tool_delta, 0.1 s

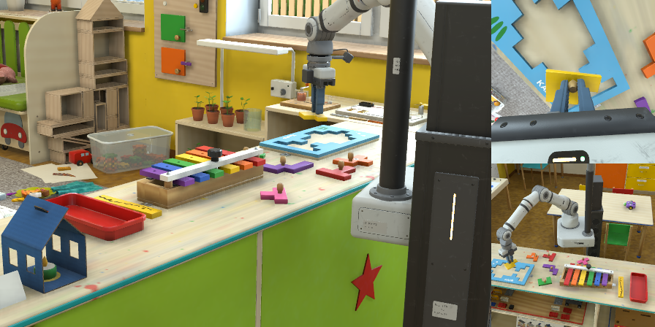R 210 452 2272, 0 100 -1, 39 -1 -92, 13. Base. Camera 562, 0 26 97, 100 -2 0

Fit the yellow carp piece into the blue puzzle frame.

R543451507501500451487
